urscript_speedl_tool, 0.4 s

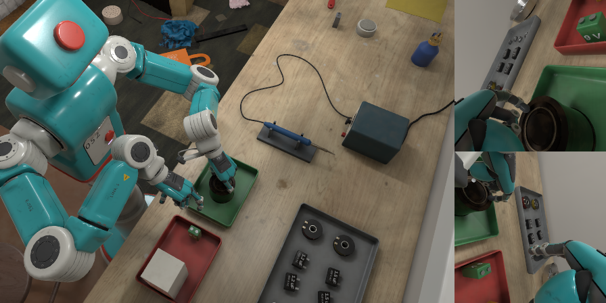R -77 676 257, -3 95 -30, 99 0 -12, 63, tips 10 -8 81, 16 69 82, 4 70 83, -6 26 43, -14 26 39. L 7 762 344, 1 100 -1, -66 1 75, 32, tips 9 -2 77, 10 -57 76, 4 -29 43, -7 -27 38, -14 -27 35. Camera 1704, 2 87 49, 100 -3 0

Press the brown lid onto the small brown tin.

speedl(in_tool([-0.001, 0.002, 0.001, 0.00, 0.00, 0.00]), a=5) # right
rq_move(0) # right
set_thumb([0.000, 0.000, 0.000]) # right
set_index([0.000, 0.000, 0.000]) # right
set_middle([0.000, 0.000, 0.000]) # right
set_ring([0.000, 0.000, 0.000]) # right
set_little([0.000, 0.000, 0.000]) # right
speedl(in_tool([-0.002, -0.002, -0.010, -0.01, 0.00, 0.00]), a=5) # left
rq_move(147) # left
set_thumb([0.000, 0.000, 0.000]) # left
set_index([0.000, 0.000, 0.000]) # left
set_middle([0.000, 0.000, 0.000]) # left
set_ring([0.000, 0.000, 0.000]) # left
set_little([0.000, 0.000, 0.000]) # left
